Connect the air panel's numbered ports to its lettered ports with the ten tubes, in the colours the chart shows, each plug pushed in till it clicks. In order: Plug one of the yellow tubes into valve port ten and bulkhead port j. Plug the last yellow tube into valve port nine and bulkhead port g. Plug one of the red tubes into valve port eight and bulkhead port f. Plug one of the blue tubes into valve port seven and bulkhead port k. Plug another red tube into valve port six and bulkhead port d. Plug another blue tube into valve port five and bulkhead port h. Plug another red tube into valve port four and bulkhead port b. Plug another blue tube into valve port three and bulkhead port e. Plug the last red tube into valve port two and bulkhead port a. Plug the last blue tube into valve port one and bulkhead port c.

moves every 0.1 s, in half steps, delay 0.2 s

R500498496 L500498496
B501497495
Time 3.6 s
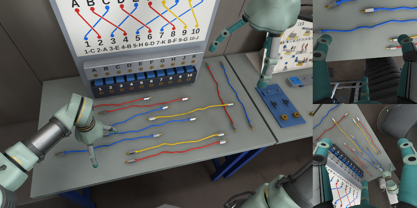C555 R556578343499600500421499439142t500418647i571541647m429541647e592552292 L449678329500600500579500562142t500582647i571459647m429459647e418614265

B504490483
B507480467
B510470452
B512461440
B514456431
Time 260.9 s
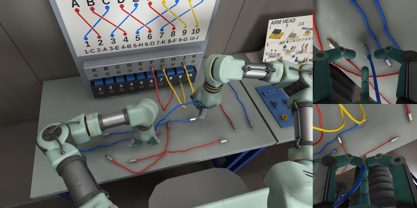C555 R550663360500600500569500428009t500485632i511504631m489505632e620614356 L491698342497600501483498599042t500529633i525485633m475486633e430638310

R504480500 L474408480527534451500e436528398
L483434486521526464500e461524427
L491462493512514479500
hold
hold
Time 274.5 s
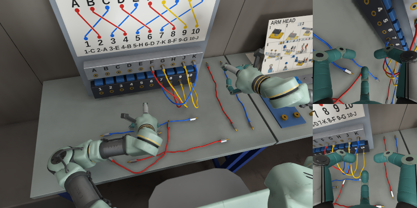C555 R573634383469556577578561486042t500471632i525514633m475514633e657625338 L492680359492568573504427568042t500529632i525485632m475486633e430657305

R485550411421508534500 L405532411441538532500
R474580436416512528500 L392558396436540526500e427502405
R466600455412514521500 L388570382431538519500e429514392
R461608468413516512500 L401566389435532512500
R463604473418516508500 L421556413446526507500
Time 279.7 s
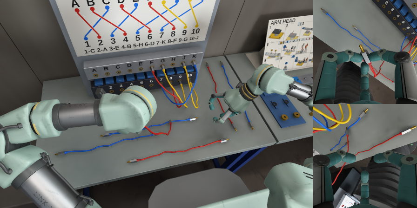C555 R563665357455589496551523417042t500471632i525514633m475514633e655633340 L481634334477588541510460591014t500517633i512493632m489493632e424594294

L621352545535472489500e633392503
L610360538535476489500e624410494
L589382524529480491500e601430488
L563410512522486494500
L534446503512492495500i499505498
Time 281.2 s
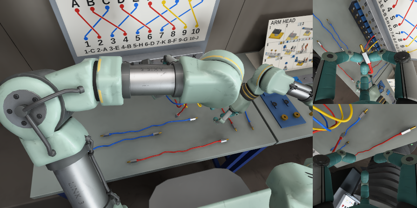C555 R563666357454589496551523417042t500471632i525514633m475514633e654633340 L507608345471573561482433572014t500517633i512493631m489493631e455565297

R430516481 L414546482486500497500
R414520478 L400528481484500496500
R407520477 L394520482482500496500
R414520478 L394514482482500496500
R426518479 L402512481482500496500
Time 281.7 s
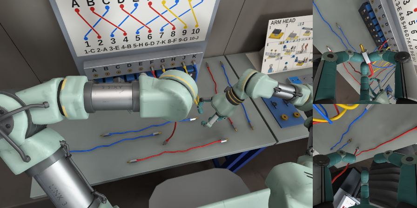C555 R550669354455589496552523417042t500471632i525514633m475514633e646634346 L491619342472579555481439577014t500517633i512493632m489493631e441575296

R448514485 L422508485485500495500
R469506489 L445504489490500497500
R487502495 L471500495
hold
R500498498
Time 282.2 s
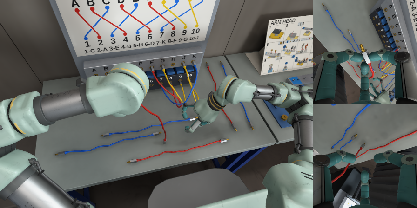C555 R537673350455589496552523417042t500471632i525514633m475514633e632637353 L472622338475585546480449584014t500517633i512493632m489493631e424585286

hold
L502498496
L500498496
hold
hold
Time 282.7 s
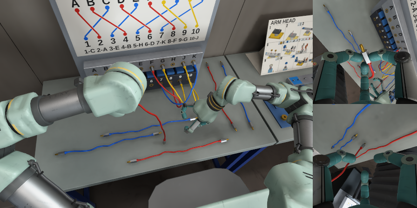C555 R536673350455589496551523417042t500471632i525514633m475514633e631637353 L472622338475586545480450584014t500517633i512493632m489493631e423585285

L502498496
R502498498
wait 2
Lm501506497
hold
R498506496500502502500
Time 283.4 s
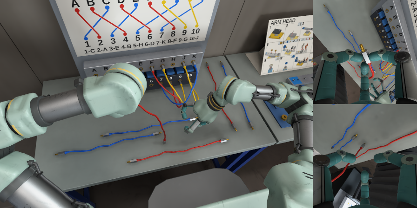C555 R536673350455589496551523417042t500471632i525514633m475514633e631637353 L472622338475586545480450584014t500517633i512493632m489493631e423585285

R491522493500504504500
R479548488499508506500
R466576481497512508500
R456598478497514510500
R451612475497516512500
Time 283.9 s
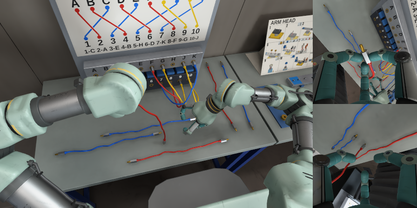C555 R535677350453588497549524416042t500471632i525514633m475514633e631640353 L472622338475586545479450584014t500518633i512493632m489493631e423585285

R448606477497516512500
R448592479497514512500
R447566487499512510500
R445540493
R452516499
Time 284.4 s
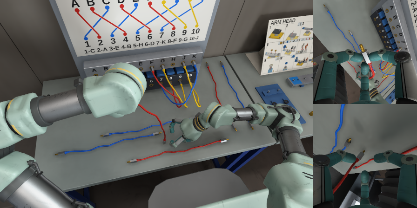C555 R523701345445584500537524410042t500471632i525514633m475514633e623665349 L472622338475586545479450584014t500518633i512493632m489493631e423585285

R462504500
R476498498
hold
hold
hold
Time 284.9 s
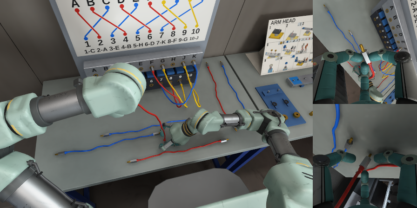C555 R514705345444583501534525409042t500471632i525514633m475514633e616668350 L472622338475586545479450584014t500518633i512493632m489493631e423585285

Rt500505500i496498500m504498500
Rt500513500i489494500m510494500
Rm510494500
Rt500510500i489494500m511494500
Rt500508500i495497500m509495500
Rt500506500i495497500m505497500
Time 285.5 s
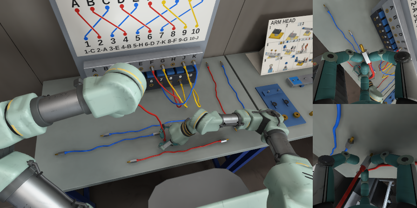C555 R513705345444583502534525409025t500481633i518510633m482510633e616668350 L472622338475586545479450584014t500518633i512493632m489493631e423585285

Rt500497500i499499499m501499499
Rt500501496i491495493m507495493
Rt500506493i486492488m513492488
Rt500510493i486492489m514492489
Rt500508495i490494493m511495493
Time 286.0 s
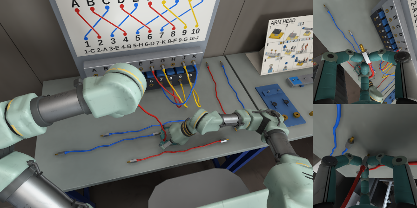C555 R513705345444583502534525409013t500484633i512507632m488507633e616668350 L472622338475586545479450584014t500518633i512493632m489493631e423585285

R502490498
R502478500
R506460501500498496500e495474513 Lt500493495m501505498
R513446505501496492500e494454521 L502500498
R527434511502490484500 L506516499496500500500
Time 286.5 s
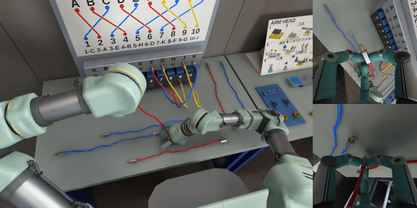C555 R513704345444583502534525409009t500486631i510506631m489506631e616667351 L472622338475586545479450584014t500518633i512493632m489493631e423585285

R540426518504486476500 L510540501492500499500
R555420525505482465500i489493492m511494492 L518574504486500497500e504544546
R561420528504480459500t500509494i488492490m513492490 L525604506480500496500
R565418530506478457500t500510492i486491488m514492488 L529628507475500494500
R565420530506476455500t500511492m515491488 L531638507473500493500
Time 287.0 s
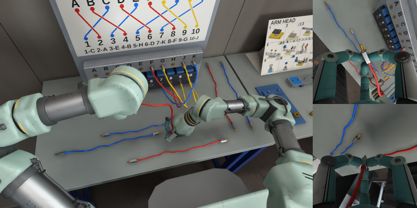C555 R520690348455589500544522413009t500486631i510506631m489506631e615650356 L473628338476588542479453586014t500518632i512493632m489493631e424588288

R565418530506476457500 L533644507473500493500
R563422526504478457500 L533644507473500493500e516612565
R554434523503482464500 L533644507473500495500
R542450516503486472500 L533644509473500493500
R525470510502490482500 L533646509473500493500
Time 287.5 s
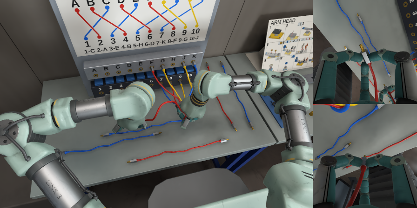C555 R535673355486599499563508423009t500486631i510505631m489505631e613622359 L480659340480595523477473593014t500517632i512493632m489493631e426607303

R513484505t500509494i488492490m513492490 L531644509475500494500
Rt500506496i491493493m509494494 L529634505477500494500e531620525
R502496498500500498500 L523618506482500496500
L514594503
Rm509494493 L508572501494500499500
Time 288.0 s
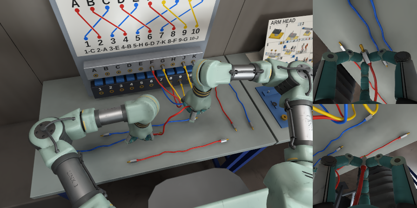C555 R541667358499600500569500428009t500486631i510505631m489505631e612613358 L487692342485599503476494597014t500517632i512493632m489493631e432633312

L504548498
L502530498
hold
hold
L502498498
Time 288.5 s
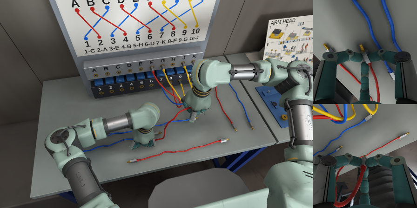C555 R541667358500600500569500428009t500485631i510505631m489505631e611612358 L489709342486599496476500597014t500517632i512493632m489493631e435647313

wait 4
Ri492493493 L502496500
hold
hold
hold
L500498498t500495497i499504499m501504499
L498498498t500498499i500501500m500501500
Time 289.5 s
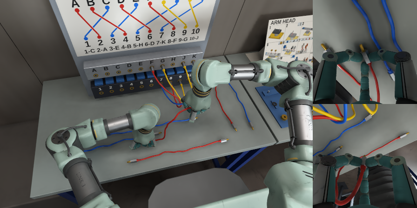C555 R541667358500600500569500428009t500485631i510505631m489505631e611612358 L489709343486599497476500597014t500517632i512493632m489493631e435647313

L496498496t500501500i501500500m499500500
Rm508493494 L496498496t500502500i502499500m498499500
L496498496t500504500i503498500m497498500
L494496497t500504500i504498500m496498500
R502494498 L489486495t500512501i511494500m487493501
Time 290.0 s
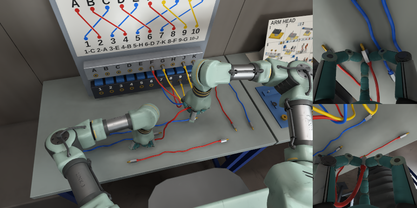C555 R541667358500600500569500428009t500485631i510505631m489504631e611612358 L489709342486599497476500597016t500519632i513492633m488492631e434647312

R502492500 L483474494502502498500t500511501i510494500m487493501
R504482500 L473450489503506490500t500506500m491495501
R506472499 L466426485508512479500t500500499
R510460499 L462400480515524464500i502499500e418490417
R510454499t500508495i493493493 L461388474521534450500e407502390
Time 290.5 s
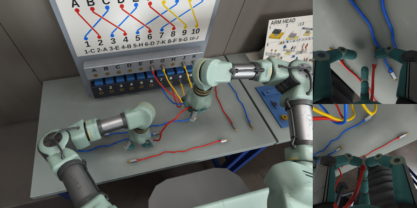C555 R542665358500600500569500427009t500485631i510504631m489504631e612612358 L485704341490599498478500598042t500531633i524486633m475485632e431645310

R510458499 L463384471527540441500e410516374
R508466497 L465388473530540441500
L474408480527534451500
R504490500 L483432486523526464500
L493462493
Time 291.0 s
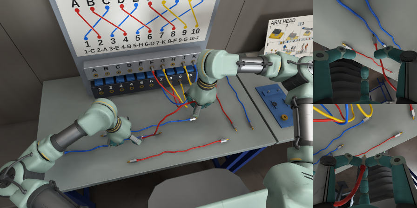C555 R543657358500600500569500427009t500485631i510504631m489504631e614606356 L478680337529595514501485599042t500529632i525485633m475485632e412644287

L500482498505506491500
hold
hold
hold
hold
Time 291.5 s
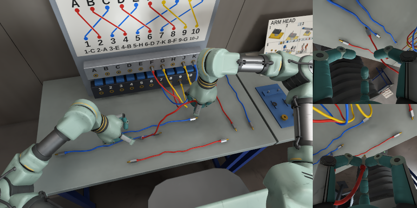C555 R544657358500600500569500427009t500485631i510504631m489504631e614605356 L477673336542589518508477597042t500529632i525485633m475485632e408645277

hold
hold
L504498498
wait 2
L506512503505502508500
L511530509509506515500
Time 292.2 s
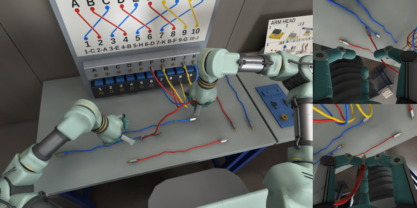C555 R543657358500600500569500428009t500485631i510504631m489504631e614605356 L477673336542589518508477597042t500529632i525485633m475485632e408645277

L520558520517512531500
L527580528522514542500
L533598535523518552500
L536604537523518554500
L539594534521518548500
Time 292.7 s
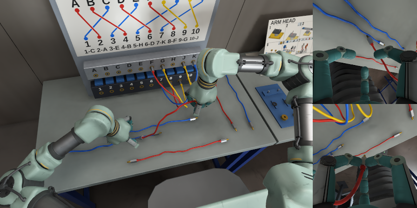C555 R543657358500600500569500428009t500485631i510504631m489504631e614605356 L479685340526593525519470593042t500529632i525485633m475485632e411649282

L541578530518514540500
L542558522510508525500e559548549
L542540516505504514500e550540537
L533524511
L525514508
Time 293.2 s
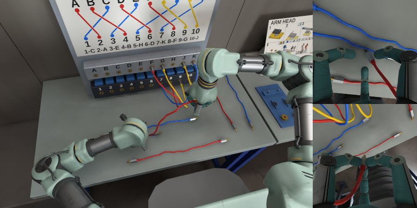C555 R544657358500600500569500428009t500485631i510504631m489504631e614605356 L487704347500594535539468586042t500529632i525485633m475485632e424661297

L514506503
Rt500509494i494494494m508493493
hold
hold
hold
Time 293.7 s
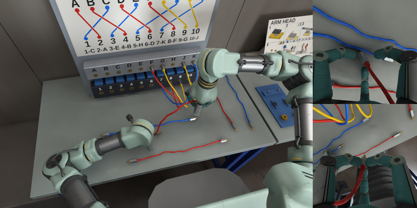C555 R544657358500600500569500428009t500485631i510504631m489504631e614605355 L491707349499594535540468586042t500529632i525485633m475485632e429665300

hold
L500496498
hold
hold
L500496500t500491500i493504500m507504500
Lt500488500i490506500m510506500
